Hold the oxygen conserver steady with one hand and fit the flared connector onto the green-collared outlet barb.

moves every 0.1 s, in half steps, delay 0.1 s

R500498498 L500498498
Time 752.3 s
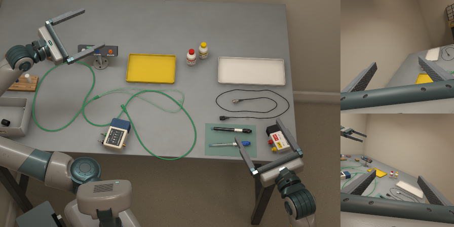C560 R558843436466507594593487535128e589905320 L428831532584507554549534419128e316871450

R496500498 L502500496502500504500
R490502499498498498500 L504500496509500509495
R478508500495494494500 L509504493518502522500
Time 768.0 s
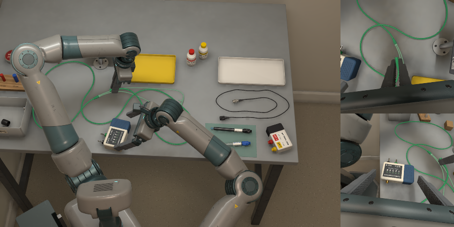C560 R447897467438576519529500596128e548881404 L437904516471596496476496597009e378822491

R475534507 L471496489502456502500
R480534502 L470498487502456502500
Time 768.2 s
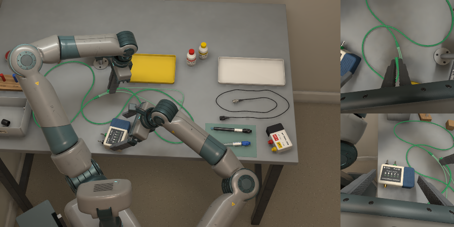C560 R443901468437576519529500596128e546884406 L434903515471596493460495591009e376821488

R486526502 L470498485502454502500e474512497
R490518501 L472498485502454502500e468520499
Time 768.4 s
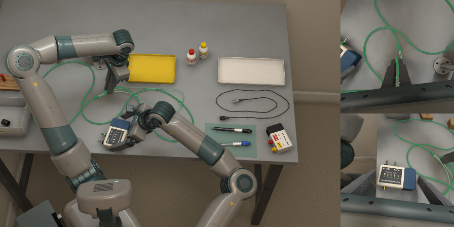C560 R441905469437576519529500596128e545885407 L431903514472595489447494585009e373821487

L472498483502456502500
R498504498502500500460 L472498483502456504500
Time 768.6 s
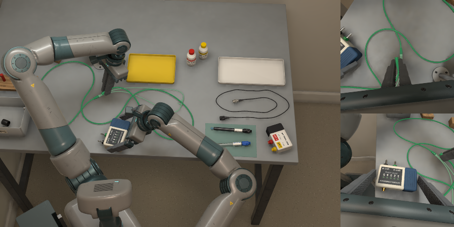C560 R441906469437576519529500596128e545886407 L430903513473596487439494579009e371822487

R500498496502500500460 L474496479502456504500e478498482
R502498496500500500460 L474496479502456504500e469516493
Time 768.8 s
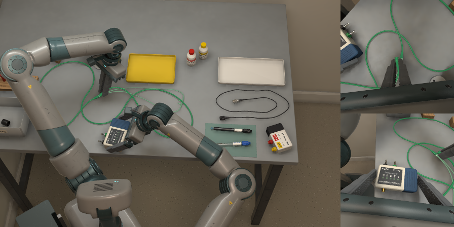C560 R440906469437575519529500596115e545886407 L426903511475595483426492567009e368822484

R500498498500500500490 L476498478502456504500e467518493
R500498498500500500490 L476500478500456504500e474506485
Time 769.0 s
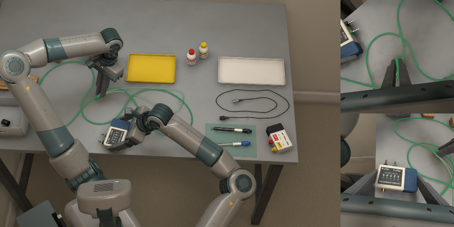C560 R441906469437576519529500596116e545886407 L425903510476595481419491559009e367823484

R500498498502500500490 L479498476500456504500e478500480
L479496474502454504500e470512485
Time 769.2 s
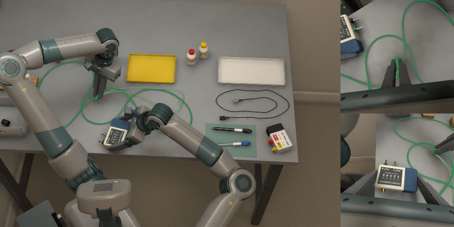C560 R441906469437576519529500596116e545886407 L423904508478595479412490547009e364824483

R500498500502504500500 L481496472502454504500e468512485
R502498502500508500500 L481498472500456504500e467518490
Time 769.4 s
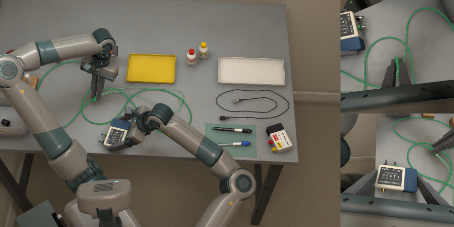C560 R441906469437576519529500596116e545886407 L420903506481595476405489530009e360825480

R504498504500514500500 L485498469500456504500e469518489
R507498505502518500500 L487498469500456504500e472514487
